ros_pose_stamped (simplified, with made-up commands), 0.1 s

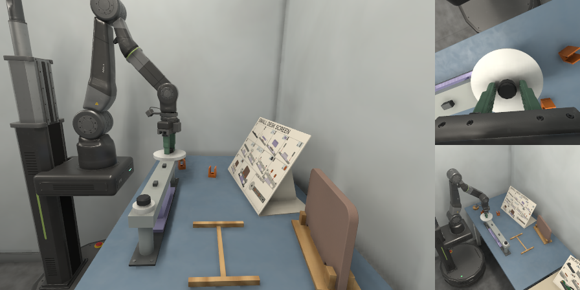R 371 -53 148, 0 0 -100, 29 96 0, 41. Base. Camera 507 -949 405, 6 97 -25, 100 -6 3
pose: {position: {x: 0.3714, y: -0.0532, z: 0.1479}, orientation: {x: -0.146, y: -0.989, z: 0.000, w: 0.001}}
gripper: {position: 0.0411}
base: {forward: 0.0000, left: 0.0000, turn_left: 0.000}

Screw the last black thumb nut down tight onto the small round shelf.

pose: {position: {x: 0.3705, y: -0.0537, z: 0.1476}, orientation: {x: -0.094, y: -0.996, z: 0.000, w: 0.002}}
gripper: {position: 0.0261}
base: {forward: 0.0000, left: -0.0001, turn_left: 0.000}
